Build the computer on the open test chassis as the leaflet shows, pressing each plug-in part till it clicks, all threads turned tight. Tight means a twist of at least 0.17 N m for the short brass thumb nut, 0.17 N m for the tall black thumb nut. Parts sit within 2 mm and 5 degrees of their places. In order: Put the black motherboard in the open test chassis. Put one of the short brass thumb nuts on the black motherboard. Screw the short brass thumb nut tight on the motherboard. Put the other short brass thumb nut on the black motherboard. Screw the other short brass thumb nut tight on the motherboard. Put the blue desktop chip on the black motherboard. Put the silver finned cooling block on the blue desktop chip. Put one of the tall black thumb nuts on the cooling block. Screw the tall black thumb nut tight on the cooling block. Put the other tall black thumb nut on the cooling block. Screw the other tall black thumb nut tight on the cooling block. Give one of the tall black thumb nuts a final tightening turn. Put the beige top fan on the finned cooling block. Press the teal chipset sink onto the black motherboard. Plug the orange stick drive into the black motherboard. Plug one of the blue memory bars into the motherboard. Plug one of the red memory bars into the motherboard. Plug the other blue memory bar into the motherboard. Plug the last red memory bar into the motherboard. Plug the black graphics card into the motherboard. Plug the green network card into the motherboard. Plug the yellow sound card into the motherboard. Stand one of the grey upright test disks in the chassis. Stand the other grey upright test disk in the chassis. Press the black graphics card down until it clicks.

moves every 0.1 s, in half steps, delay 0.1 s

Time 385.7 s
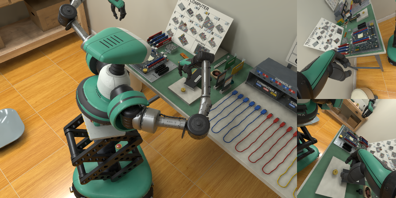C547 R542742519499600499433500574020t515523624i515571626m507544574r490540566l479539560e548724428 L449728646501600499406501535013t515467625i524439626m507439626r490459566l479461559e386688587

R500526500500430500500e509514559
R502528499500432500500e508512561
R502526499500436500500e506510555
R502528499500442500500e503510548
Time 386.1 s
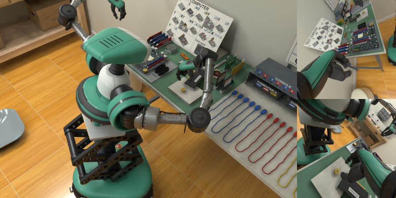C547 R542747519499600500406499534020t515523624i515571626m507544574r490540566l479539560e549727439 L449728646501600499406501535013t515467625i524439626m507439626r490459566l479461559e386688587

R500536500499458498500
R500544500499476498500
R499542498
R500528500500498500500
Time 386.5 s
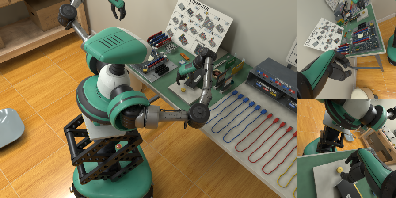C547 R543755519499600499400499508020t515523624i515571626m507544574r490540566l479539560e550730444 L448728646501600499406501535013t515467625i524439626m507439626r490459566l479461559e386688587

R500514500
hold
hold
hold
R500500500
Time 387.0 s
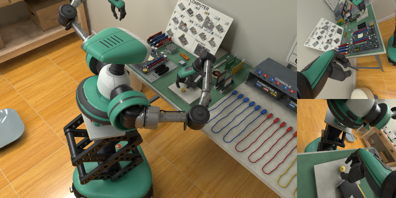C547 R543758519499600499400499508020t515523624i515571626m507544574r490540566l479539560e549731443 L449728646501600499406501535013t515467625i524439626m507439626r490459566l479461559e386688587

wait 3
R502502499
R503508501
R504514500500498500500
R507518502
R504520500
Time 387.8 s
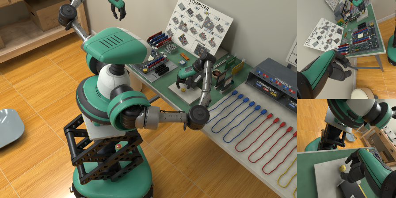C547 R543760519499600499400499507020t515523624i515571626m507544574r490540566l479539560e549732444 L449728646501600499406501535013t515467625i524439626m507439626r490459566l479461559e386688587

R502520499
R500516500
R500510500
hold
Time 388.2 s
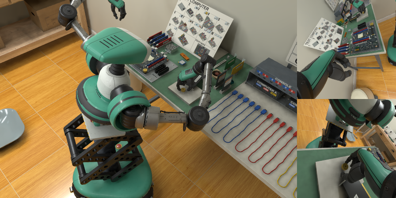C547 R544764519499600499400499507020t515523624i515571626m507544574r490540566l479539560e549734444 L449728646501600499406501535013t515467625i524439626m507439626r490459566l479461559e386688587

R500502500
Rt500503500i500496500
Rt500505500i500494500
Ri500493500
Rt500505500i500492499
